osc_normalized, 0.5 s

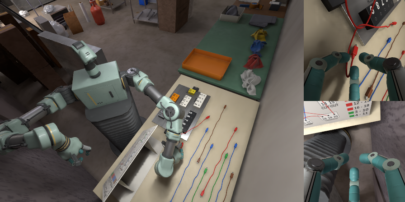R 436 -124 299, 0 0 -100, -1 -100 0, 23, tips 0 -20 147, 17 10 146, -17 9 146. L 475 373 49, -48 58 -66, -42 51 75, 20, tips 0 18 147, 16 -9 147, -16 -9 147. Base. Camera 717 217 947, -59 8 -80, 27 96 -10

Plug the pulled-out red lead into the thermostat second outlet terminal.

[-0.001, 0.002, 0.000, 0.000, 0.000, 0.000, 0.68, 0.000, 0.000, 0.000, 0.000, 0.000, 0.000, 0.000, 0.000, 0.000, 0.000, 0.000, 0.000, 0.000, 0.000, 0.000, 0.72, 0.000, 0.000, 0.000, 0.000, 0.000, 0.000, 0.000, 0.000, 0.000, 0.000, 0.000, 0.000]
